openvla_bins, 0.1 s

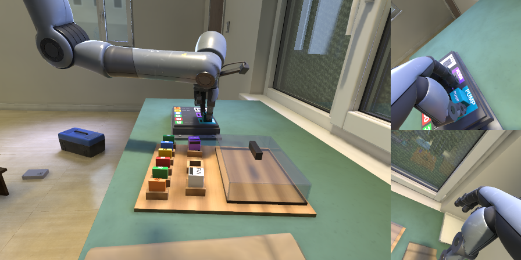R 74 -381 121, -4 93 36, 99 9 -11, 96, tips 17 -13 122, 29 106 124, 6 107 125, -18 107 121. L 40 -50 711, -1 93 37, 11 37 -92, 21, tips 17 -28 123, 25 -65 124, 6 -65 124, -14 -43 57. Camera 1054, 5 -93 -36

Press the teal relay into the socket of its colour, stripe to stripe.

128 128 128 128 128 128 255 128 128 128 128 128 128 128 128 128 128 128 128 128 127 128 128 128 128 16 128 128 128 128 128 128 128 128 128 128 128 128
